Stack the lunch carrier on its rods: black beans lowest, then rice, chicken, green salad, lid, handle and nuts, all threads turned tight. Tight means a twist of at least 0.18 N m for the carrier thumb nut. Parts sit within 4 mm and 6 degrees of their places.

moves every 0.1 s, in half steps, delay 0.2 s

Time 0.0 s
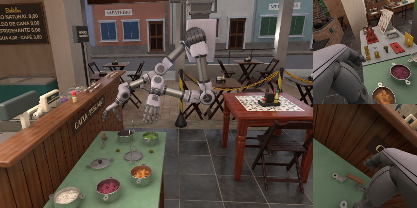C518 R415655630500600500400500509096t515488623i526605624m505606625r484606622l460602603e505572664 L482617539465593488490509599096t515512623i526395624m505394625r484394622l460398603e574599575

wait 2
R499502506500502502500
R496504515500504504500
R493508523501508508500
R490510531501512512500
R486510540502512514500
R486510550502514518500
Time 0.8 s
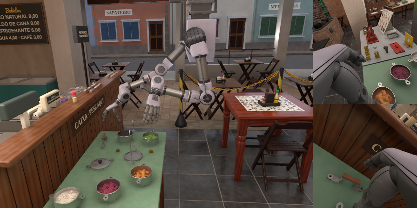C518 R413657635494600501401494515096t515488623i526605624m505606625r484606622l460602603e507573665 L482617539465593488490509599096t515512623i526395624m505394625r484394622l460398603e574599575

R485512558503516522500
R485512564503516524500
R486508568501514528500
R488506572499512530500
R495506575499510530500
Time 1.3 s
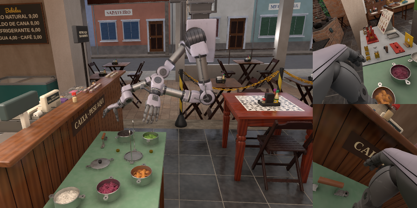C518 R408659649476597504407476527096t515488623i526605624m505606625r484606622l460602603e510578668 L482617539465593488490509599096t515512623i526395624m505394625r484394622l460398603e574599575

R497502577497508530500
R503502576495504531500
R508500574495498531500
R516498571495494527500
R526498566493490523500
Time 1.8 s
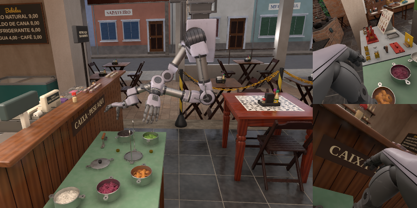C518 R407660672448585504420450533096t515488623i526605624m505606625r484606622l460602603e521588675 L482617539465593488490509599096t515512623i526395624m505394625r484394622l460398603e574599575

R533500563492486517500
R541504558491484511500e553526526
R549506559493484505500e555524524
R557510554492484497500e558522528
R563512557493486489500e560520529
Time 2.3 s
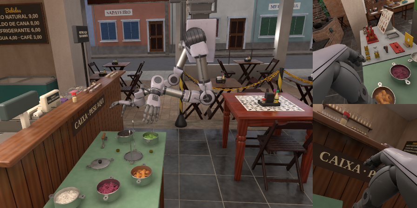C518 R415660687437577491424441527096t515488623i526605624m505606625r484606622l460602603e532594681 L482617539465593488490509599096t515512623i526395624m505394625r484394622l460398603e574599575

R569514559494490483500
R573514558496494478500
R576514564497500474500
R579512572501506470500
R577506572503512471500
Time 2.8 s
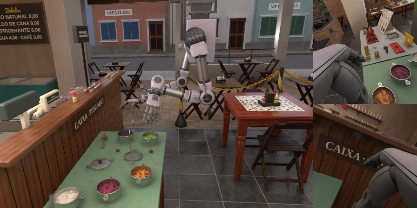C518 R437664704453586481412458523096t515488623i526605624m505606625r484606622l460602603e552600690 L482617539465593488490509599096t515512623i526395624m505394625r484394622l460398603e574599575

R573498572505518473500
R571490574509524475500
R569482577512528479500
R563476571513530486500
R558468570515532490500
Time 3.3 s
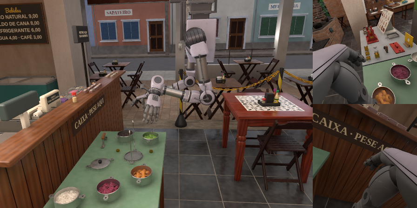C518 R459663724474596492410479538096t515488623i526605624m505606625r484606622l460602603e568601698 L482617539465593488490509599096t515512623i526395624m505394625r484394622l460398603e574599575

R554462564515532494500
R545456559518530500500
R540452552519530504500
R535450544517528506500
R528454537515522508500
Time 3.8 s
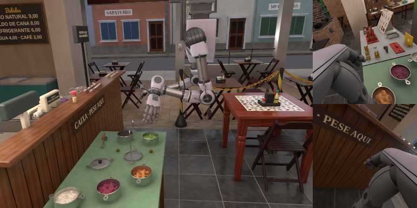C518 R473652742478597514424474559096t515488623i526605624m505606625r484606622l460602603e581599704 L482617539465593488490509599096t515512623i526395624m505394625r484394622l460398603e574599575

R524454533515520510500
R521458526511518511500
R516462518511514511500
R514470515509510509500
R509478509507508507500
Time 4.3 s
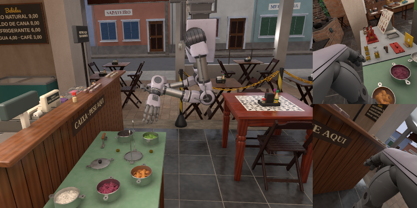C518 R480641751474592529437461568096t515488623i526605624m505606625r484606622l460602603e587597707 L482617539465593488490509599096t515512623i526395624m505394625r484394622l460398603e574599575

R507484507505506506500
hold
R500498500
hold
hold
hold
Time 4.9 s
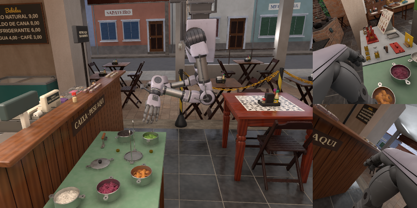C518 R482636753471589535443455569096t515488623i526605624m505606625r484606622l460602603e590595708 L482617539465593488490509599096t515512623i526395624m505394625r484394622l460398603e574599575

R517500508500506500500t500502501i500498501m500497500r500497500l500498501 L481490506502508500500
R534500514502512500500t500506501i499494501m500494500r501494500l501496502 L457480513506516497500
R542500517502514502500t500509501i499491501m500491500r501491500l501494503 L436468521508522497500
R542500517500516502500t500510501i499490500m500490500r501490500l501494503 L424456525506528497500
R542500519500516500500t500510500i499490500m500489500r501490500l501494503 L423450529506532499500
R544500519502516500500t500511500i499490500m500489500r501489500l502493503 L421444529504534500500
